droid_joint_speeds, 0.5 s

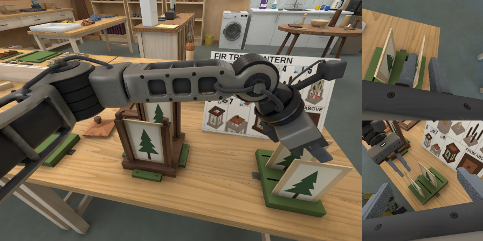R joints 12 68 48 107 -63 105 -22, 329 -388 350, 51 64 -57, 78 -62 1, 110. L joints 89 2 -84 92 -86 46 -7, 351 -236 202, -7 -77 -64, -100 10 0, 22. Torso joints 406. Base. Camera 125 9 440, 77 8 -64, 10 -100 0

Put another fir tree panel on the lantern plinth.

[0.00, 0.00, 0.00, 0.00, 0.00, 0.00, 0.00, 0.00, -0.12, -0.12, -0.12, -0.12, -0.12, -0.11, -0.02, 0.80, 0.000, 0.000, 0.000, 0.000]
